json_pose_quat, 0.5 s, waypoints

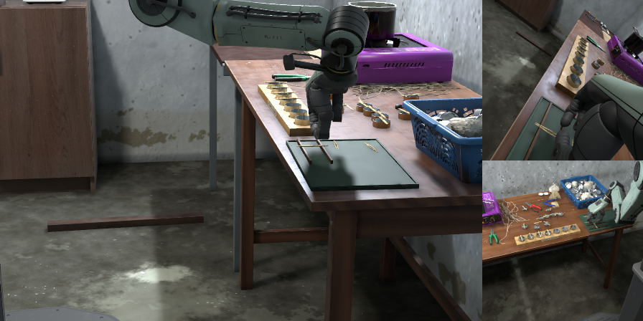R 584 -140 30, 0 0 -100, 15 99 0, 0, tips 22 43 129, 24 71 131, 8 52 90, -13 48 79. Camera 128 -1586 480, 19 93 -31, 98 -20 1
{"arm": {"position": [0.584, -0.140, 0.030], "rotation": [0.002, -0.074, -0.997, -0.001], "gripper": 0.000, "thumb": [0.022, 0.043, 0.129], "index": [0.024, 0.071, 0.131], "middle": [0.008, 0.052, 0.090], "ring": [-0.013, 0.048, 0.079]}}

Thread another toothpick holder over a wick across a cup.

{"arm": {"position": [0.584, -0.141, 0.015], "middle": [0.008, 0.052, 0.089]}}
